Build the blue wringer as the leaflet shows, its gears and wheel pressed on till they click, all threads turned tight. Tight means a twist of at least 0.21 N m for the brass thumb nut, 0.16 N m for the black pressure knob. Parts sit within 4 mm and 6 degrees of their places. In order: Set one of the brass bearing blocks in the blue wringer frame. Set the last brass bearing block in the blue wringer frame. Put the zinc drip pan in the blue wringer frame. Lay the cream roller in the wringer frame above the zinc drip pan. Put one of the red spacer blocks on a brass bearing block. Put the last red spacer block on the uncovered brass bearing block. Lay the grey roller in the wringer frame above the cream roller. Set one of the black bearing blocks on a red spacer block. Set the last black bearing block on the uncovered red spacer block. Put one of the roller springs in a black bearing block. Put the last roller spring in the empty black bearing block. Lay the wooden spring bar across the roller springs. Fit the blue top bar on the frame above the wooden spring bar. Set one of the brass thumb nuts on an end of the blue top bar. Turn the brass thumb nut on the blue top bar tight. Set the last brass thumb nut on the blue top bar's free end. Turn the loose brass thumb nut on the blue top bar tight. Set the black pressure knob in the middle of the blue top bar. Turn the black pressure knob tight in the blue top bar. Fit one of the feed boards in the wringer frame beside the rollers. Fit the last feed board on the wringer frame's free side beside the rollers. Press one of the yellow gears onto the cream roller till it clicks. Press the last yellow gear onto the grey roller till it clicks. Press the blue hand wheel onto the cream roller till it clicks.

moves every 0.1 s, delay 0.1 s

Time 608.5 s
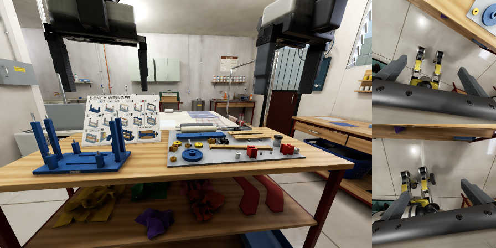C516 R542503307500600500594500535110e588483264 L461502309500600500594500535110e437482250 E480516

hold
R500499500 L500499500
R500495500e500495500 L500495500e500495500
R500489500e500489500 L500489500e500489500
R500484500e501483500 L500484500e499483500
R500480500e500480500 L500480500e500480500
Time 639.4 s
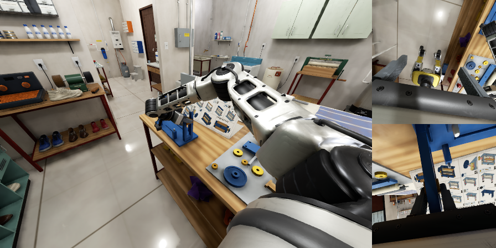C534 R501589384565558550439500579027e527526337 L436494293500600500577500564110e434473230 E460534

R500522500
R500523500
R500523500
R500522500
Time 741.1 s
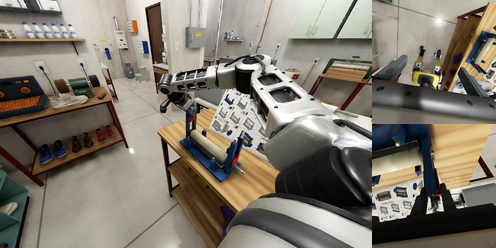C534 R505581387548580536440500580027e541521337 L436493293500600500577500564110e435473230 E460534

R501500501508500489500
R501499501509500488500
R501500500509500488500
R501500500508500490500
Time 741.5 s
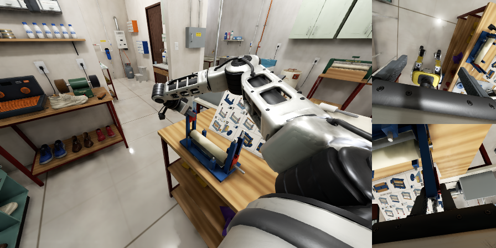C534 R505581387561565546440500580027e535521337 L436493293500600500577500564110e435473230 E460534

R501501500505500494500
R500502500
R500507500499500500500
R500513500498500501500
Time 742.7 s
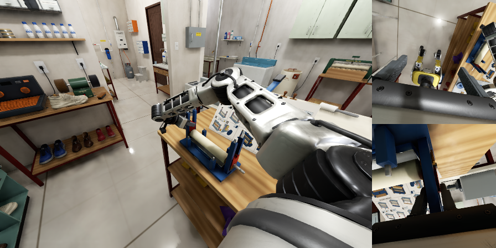C534 R505596387566557549440500580027e528529337 L435493293500600500577500564110e435473230 E460534

R500505500
hold
hold
R500500500 Le505498499
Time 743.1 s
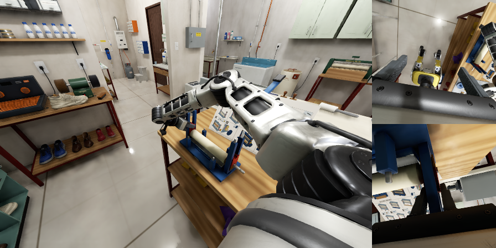C534 R505598388566557549440499580027e527531337 L436493293500600500577500564110e435473230 E460534

hold
hold
hold
R500500500500500500507
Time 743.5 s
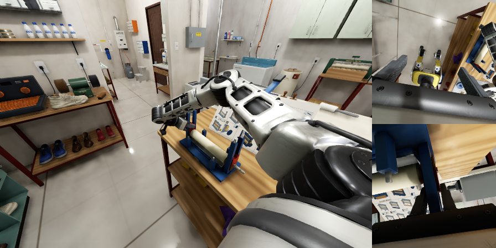C534 R505598387566557549440500580027e527531337 L436493293500600500577500564110e437473230 E460534

hold
hold
R495497496
R489492491
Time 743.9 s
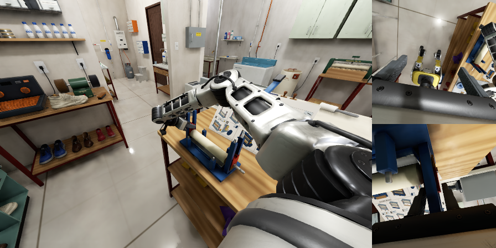C534 R505598387565557549440500580034e527531337 L436493293500600500577500564110e437473230 E460534

R484484488
R482476487
R485464489499500500500
R490453493
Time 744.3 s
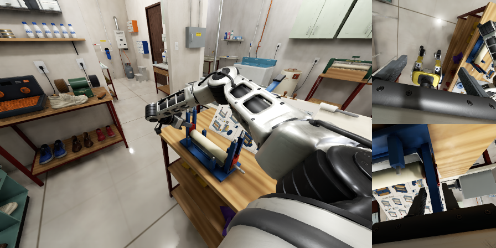C534 R499591383565557549440499580034e525528337 L436493293500600500577500564110e437473230 E460534

R494446496e502472496
R495445496500500500532e502470494
R496446496
R496449497
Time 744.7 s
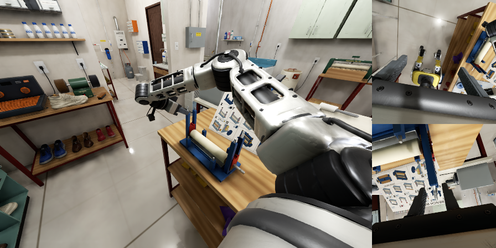C534 R496570380565558549440500580046e526516335 L436493293500600500577500564110e437473230 E460534

R498459499
R499472500
R500486500
R500495500
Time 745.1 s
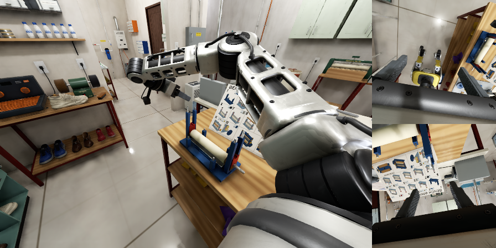C534 R495552380565558549440500580066e527509333 L435493293500600500577500564110e437473230 E460534

hold
hold
hold
B495500500
B484500500
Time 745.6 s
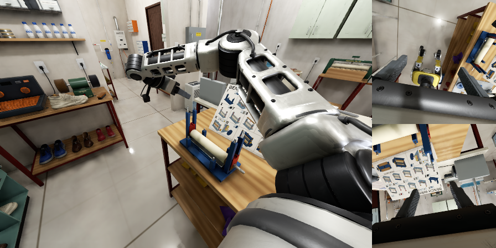C534 R495551380565558549440500580066e527508332 L436493293500600500577500564110e437473230 E460534

B471500500
B458500500
B448500500
B441500499
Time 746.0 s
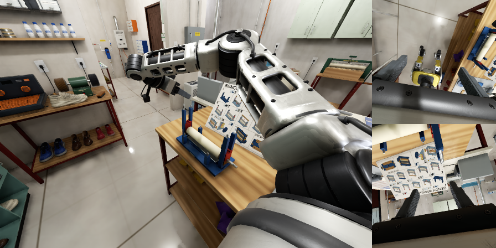C534 R495551380566558549440500580066e527508332 L435493293500600500577500564110e437473230 E460534

B438500499
B436500500
B438500500
B442500500
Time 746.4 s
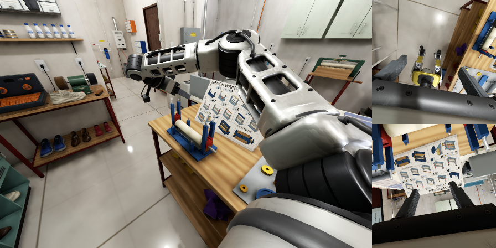C534 R495551380565558549440500580066e527508332 L436493293500600500577500564110e437473230 E460534

B450500500
B460500500
B472500499
B485500500
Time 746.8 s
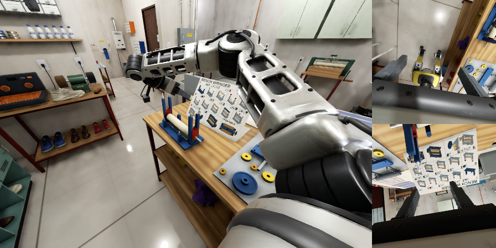C534 R495551380565558549440500580066e527508333 L436493293500600500577500564110e436473230 E460534

hold
hold
hold
hold
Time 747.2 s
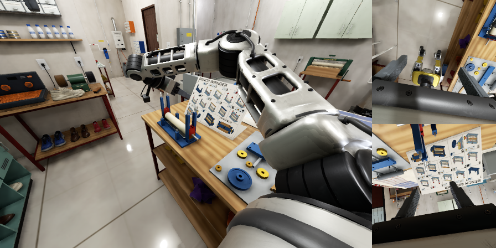C534 R495551380565558549440500580066e527508332 L435493293500600500577500564110e437473230 E460534

hold
hold
hold
R509503498499503502500e508497503 Le497492496
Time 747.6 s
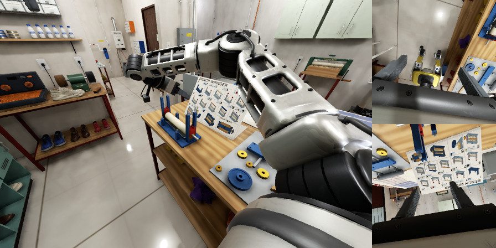C534 R495551380565558549440500580066e527508332 L435493293500600500577500564110e437473230 E460534

R520507496499506504500e517498504
R534512495498510506500e528496502
R544516493497513507500e538500501
R551517492496515509500e546506501
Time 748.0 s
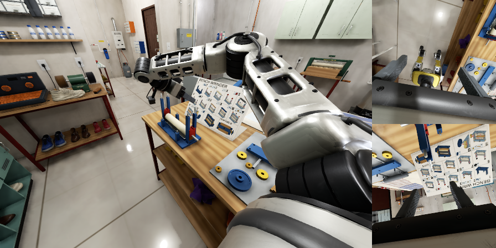C534 R503556378566562543447499585066e534509333 L435494293500600500577500564110e436472229 E460534

R553518491496516510500e550511499
R553518491496516510500e549513496
R552518491496516509500
R552518490496517509500
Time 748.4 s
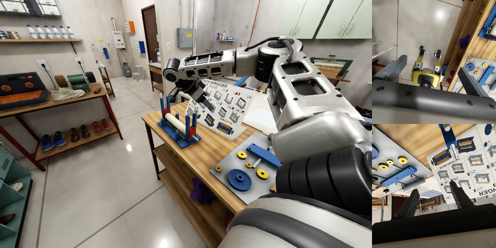C534 R525563375564573524467497595066e555513333 L435494293500600500577500564110e436472229 E460534

R552518491497517510500
R552518492499516510500
R552518492500516510500
R551518492500516510500
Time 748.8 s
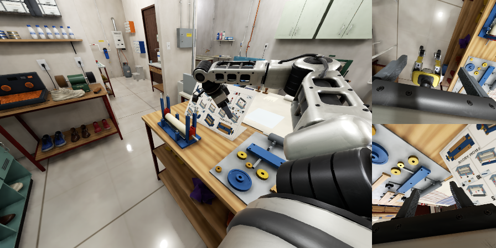C534 R547571371556582506491498600066e575522326 L435494293500600500577500564110e436472229 E460534

R551517492500516510500
R551517492501516510500
R551518493501516510500
R550518493502516509500
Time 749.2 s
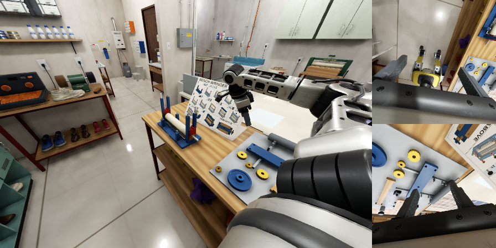C534 R569578367543590495516498599066e592535315 L435494293500600500577500564110e436472229 E460534

R550518493503516509500e520517473
R551517494503516509500e517511474
R552517494504516509500e515507475
R550517495505516508500
